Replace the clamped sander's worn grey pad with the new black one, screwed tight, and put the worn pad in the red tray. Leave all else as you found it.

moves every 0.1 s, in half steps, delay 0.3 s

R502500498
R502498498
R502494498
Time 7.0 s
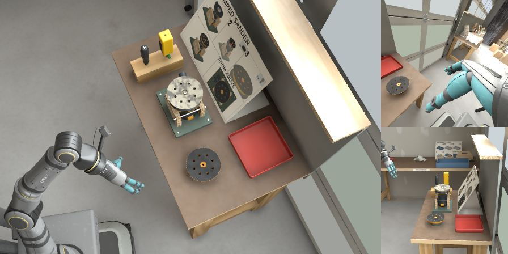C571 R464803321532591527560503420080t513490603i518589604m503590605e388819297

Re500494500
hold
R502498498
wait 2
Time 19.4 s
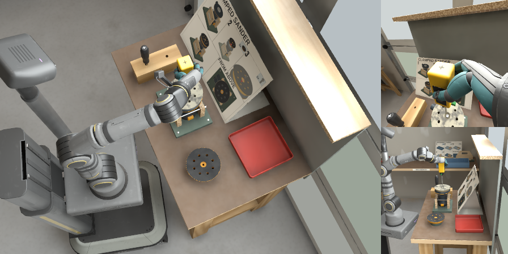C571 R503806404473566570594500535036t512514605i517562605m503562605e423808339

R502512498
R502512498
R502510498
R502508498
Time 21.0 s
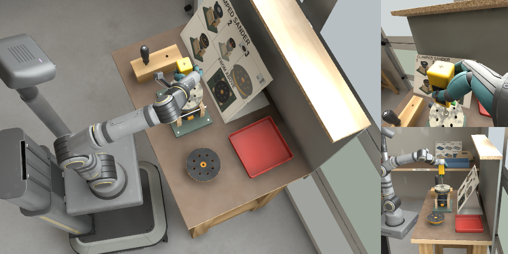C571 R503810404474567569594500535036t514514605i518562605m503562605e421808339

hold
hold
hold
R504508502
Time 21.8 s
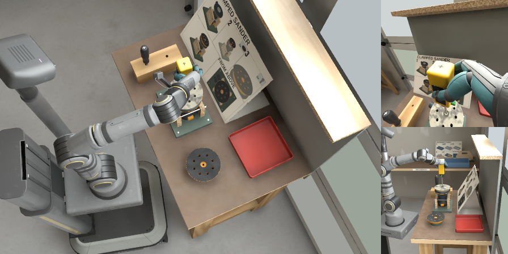C571 R503810404474567569594499535036t514514605i518562605m503562605e421808339

hold
hold
hold
hold
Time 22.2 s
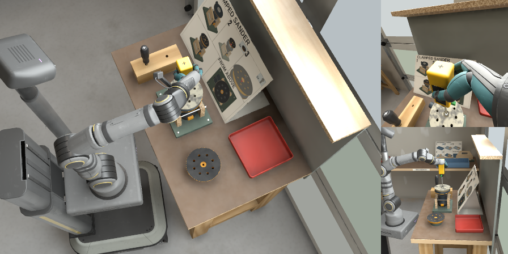C571 R503810404474567569594500535036t514514605i518562605m504562605e422808339

hold
hold
R504508500
hold
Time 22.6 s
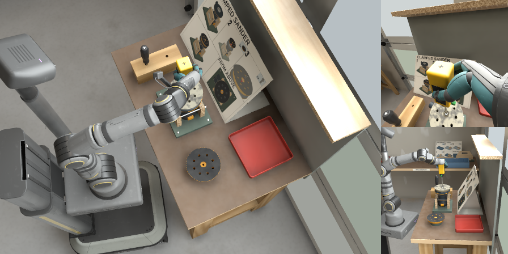C571 R503809404474567569594500535036t514514605i518562605m505562605e422808339

hold
hold
hold
hold
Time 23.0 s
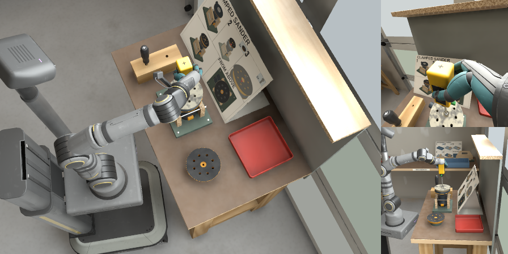C571 R503809404474567569594500535036t514514605i518562605m505562605e422808339

hold
hold
hold
hold
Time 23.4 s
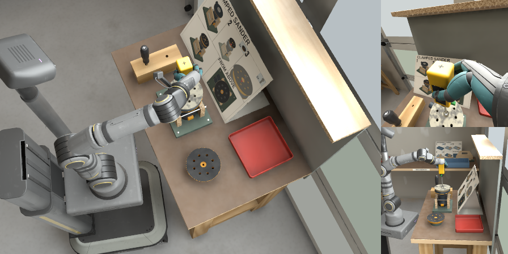C571 R503809404474567569594500535036t514514605i518562605m505562606e422808339

R502492502
R502476506
R493456528
R483446554500498500500
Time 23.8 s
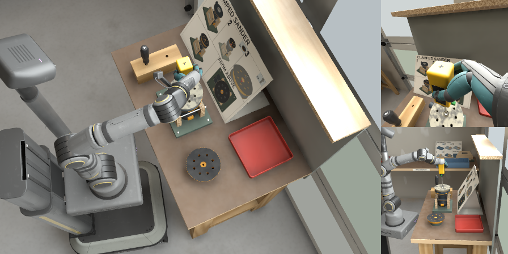C571 R503809404474567569594500535036t514514605i518562605m505562606e422808339

R470460589500496500500
R464484611
R460516623502496500500
R460540619502496500500t506533489m500486495
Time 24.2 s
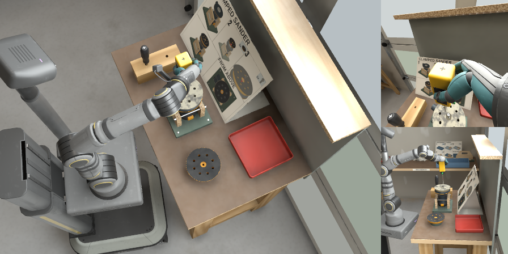C571 R502804408474568568594501535036t509514604i518561605m504563606e425808340

R462566611
R464582603500496500500
R468596593t507533489i499479493
R472600585500496500500
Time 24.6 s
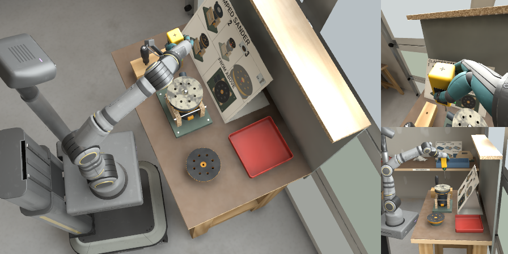C571 R495804428472568568593501538036t509514604i518561605m504563606e428808342

R477594570
R483580554
R489552532
hold
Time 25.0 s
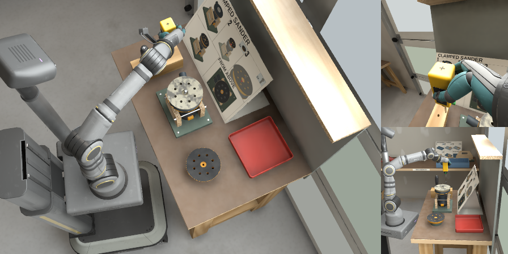C571 R489820446470568567592501540036t511513604i517561605m504562606e430808344

hold
hold
R500504498
R500510498498502498500
